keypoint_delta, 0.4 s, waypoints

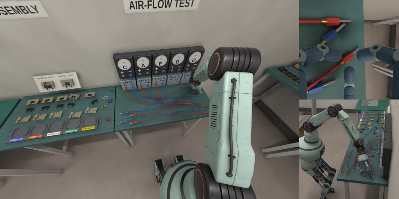R 421 644 602, 46 79 41, 87 -31 -39, 27, tips 0 -21 132, 19 11 132, -18 11 132. Base. Head -10 54. Camera 693, 0 81 59, 100 0 0

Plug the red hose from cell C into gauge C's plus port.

R514511494506498499494502504t500502499i497498499m502498499 B500500500 E499499
